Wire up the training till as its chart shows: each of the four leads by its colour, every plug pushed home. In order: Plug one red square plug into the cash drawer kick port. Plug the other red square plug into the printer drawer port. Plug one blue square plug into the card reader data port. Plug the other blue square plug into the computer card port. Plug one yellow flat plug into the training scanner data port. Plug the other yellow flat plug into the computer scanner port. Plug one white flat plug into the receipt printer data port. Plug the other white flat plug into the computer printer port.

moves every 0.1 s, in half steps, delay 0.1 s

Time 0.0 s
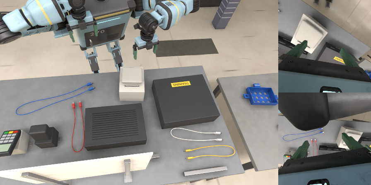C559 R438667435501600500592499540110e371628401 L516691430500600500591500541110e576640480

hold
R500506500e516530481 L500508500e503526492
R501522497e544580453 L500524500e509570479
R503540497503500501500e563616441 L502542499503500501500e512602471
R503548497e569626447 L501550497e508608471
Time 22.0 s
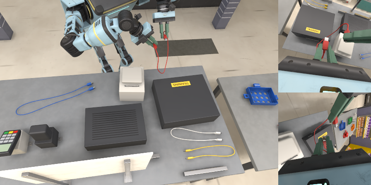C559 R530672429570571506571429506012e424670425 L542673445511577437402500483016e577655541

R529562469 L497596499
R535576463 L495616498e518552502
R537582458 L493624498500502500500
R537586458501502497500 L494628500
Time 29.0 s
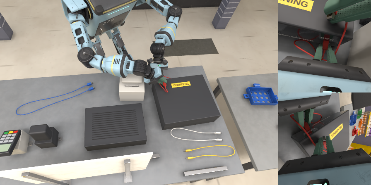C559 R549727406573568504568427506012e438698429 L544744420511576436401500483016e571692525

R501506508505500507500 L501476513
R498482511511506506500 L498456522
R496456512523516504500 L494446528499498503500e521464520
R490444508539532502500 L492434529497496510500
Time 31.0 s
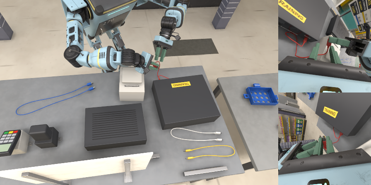C559 R536703417577560522459573445012e422691424 L537700429477563426422443475034e582684538

R506498515559538513500
R516510513536522510500
R521516511
R517512506
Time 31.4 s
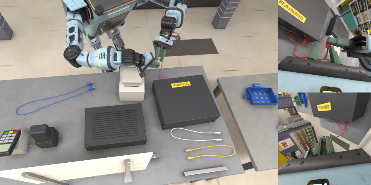C559 R537703420578557525445582483012e422691424 L537700429477563426422443475034e582684538

hold
R499500498500502500500
hold
hold
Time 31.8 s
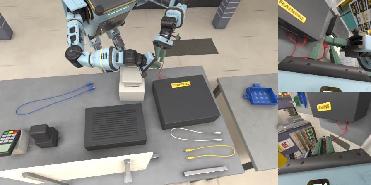C559 R539704420578558524445582483012e424691425 L537700429477563426422443475034e582684538

hold
hold
L498500501
L498498501
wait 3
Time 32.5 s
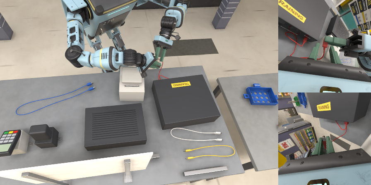C559 R539704420578558524445582483012e424691425 L537700429477563426422443475034e582683538

L493510492
L487518484501500502500
L488520479e490502485
Re496492500 L493516481
L496510489
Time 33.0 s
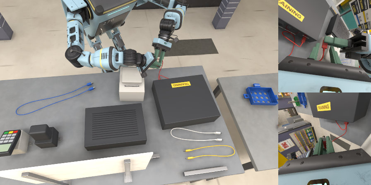C559 R539704420578558524445582483012e424691425 L535703426477563426422442475034e580684536

hold
hold
L500500500500498500466
hold
